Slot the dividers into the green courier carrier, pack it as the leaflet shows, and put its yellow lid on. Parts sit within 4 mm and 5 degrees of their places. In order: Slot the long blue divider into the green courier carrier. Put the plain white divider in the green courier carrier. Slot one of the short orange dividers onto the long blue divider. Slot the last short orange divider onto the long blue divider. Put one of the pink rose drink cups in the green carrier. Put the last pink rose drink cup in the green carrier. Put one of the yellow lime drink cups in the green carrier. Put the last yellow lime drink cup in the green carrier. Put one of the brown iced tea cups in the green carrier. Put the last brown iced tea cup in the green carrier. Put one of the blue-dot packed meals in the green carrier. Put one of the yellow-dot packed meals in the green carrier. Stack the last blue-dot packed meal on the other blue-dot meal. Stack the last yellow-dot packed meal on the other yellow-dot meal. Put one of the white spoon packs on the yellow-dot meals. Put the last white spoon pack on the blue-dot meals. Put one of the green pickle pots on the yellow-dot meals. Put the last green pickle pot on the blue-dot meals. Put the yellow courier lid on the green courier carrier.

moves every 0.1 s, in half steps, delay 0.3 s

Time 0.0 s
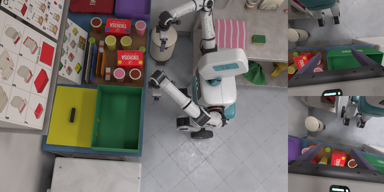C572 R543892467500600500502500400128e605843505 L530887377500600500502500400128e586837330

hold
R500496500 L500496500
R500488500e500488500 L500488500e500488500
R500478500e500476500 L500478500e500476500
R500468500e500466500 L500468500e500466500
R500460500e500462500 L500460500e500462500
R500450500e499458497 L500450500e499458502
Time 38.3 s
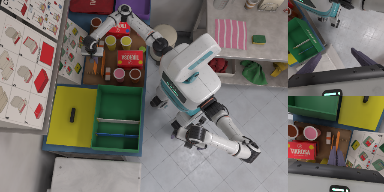C572 R437904431499600500400499505003e481852490 L565838297500600500592500461128e630805282

R522492395498494499500
R522496395498494499500
R522498397498494499500
R522500397499494502500e469490421
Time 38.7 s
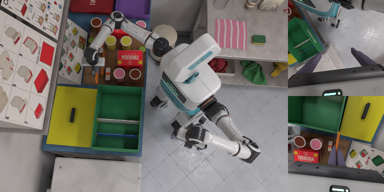C572 R442898409500600501400500499003e470851475 L565838297500600500592500461128e630805282

R522500395499494502500
R520500395498494499500
R520500395498494499500
R522500395498494499500
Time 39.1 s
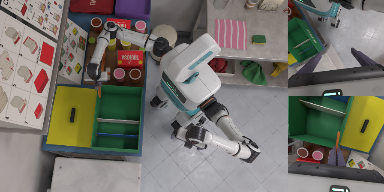C572 R446898387499600501400500495003e463849457 L565838297500600500592500461128e630805282

R522498395499494502500
R522498397499494502500
R520500397497494501500
R520500395497494501500
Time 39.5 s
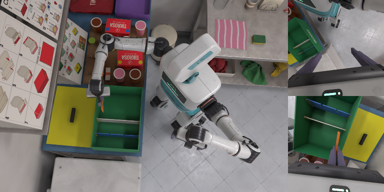C572 R451898364500600501400500490003e460848435 L565838297500600500592500461128e630805282

R522500395
R522504395499496502500
R519506399497494501500
R518510409497494501500
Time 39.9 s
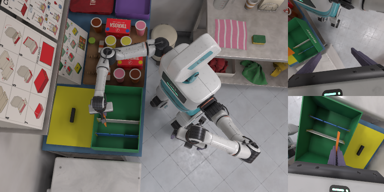C572 R455898344500600501401500487003e463847418 L565838297500600500592500461128e630805282

R515514422497494501500
R509516446
R504518470499496502500
R500514487
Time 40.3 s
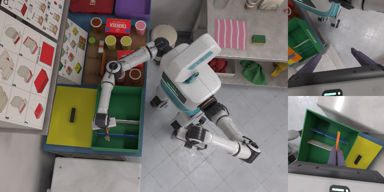C572 R460900323500600501401501483003e472846397 L565838296500600500592500461128e630805282

R499508497
hold
hold
hold
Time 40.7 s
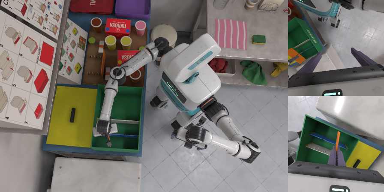C572 R461903317499600501402500480003e477847388 L565838297500600500592500461128e630805282

R500514500
R500530500501500498500
R500540500
R498542499
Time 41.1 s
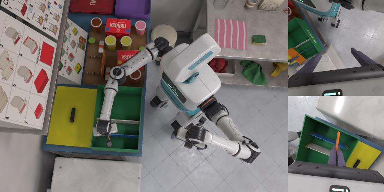C572 R461903317499600501402500481003e477847389 L565838297500600500592500461128e630805282

R500548500
R500556500
R500554500
R500548500
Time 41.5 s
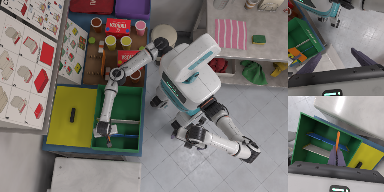C572 R460912317500600501402501480003e477851389 L565838297500600500592500461128e630805282

R500540500
R498534499500502500500
R497530501500514500500
R496528501499528502500
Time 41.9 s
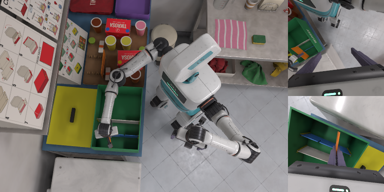C572 R461924317500600501402500481003e476858389 L565838297500600500592500461128e630805282

R494526500499534502500
R494524500500532500500
R496524499498518499500
R499526497498506499500
